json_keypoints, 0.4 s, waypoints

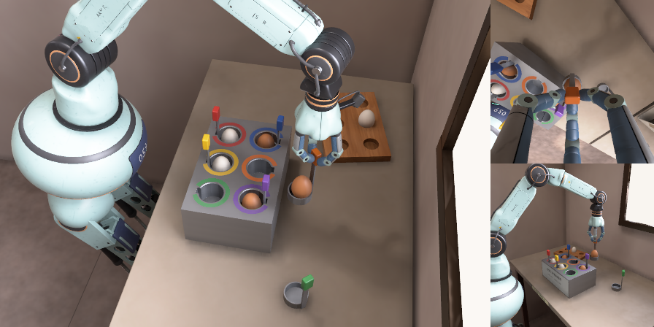R 499 -198 256, -1 0 -100, 8 -100 0, 11, tips 0 -18 146, 16 10 146, -3 2 145. Base. Camera 446 -960 1088, -7 66 -75, 99 10 -1
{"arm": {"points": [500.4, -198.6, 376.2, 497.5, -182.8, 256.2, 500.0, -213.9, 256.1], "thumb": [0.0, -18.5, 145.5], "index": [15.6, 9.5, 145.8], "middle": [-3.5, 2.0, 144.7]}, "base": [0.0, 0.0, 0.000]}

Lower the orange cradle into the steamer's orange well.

{"arm": {"points": [443.3, -151.0, 394.2, 445.8, -141.2, 274.2, 435.4, -158.2, 274.3], "thumb": [0.0, -3.4, 138.4], "index": [-0.7, -6.1, 134.8], "middle": [9.5, -5.0, 135.6]}, "base": [-0.1, -0.1, 0.000]}
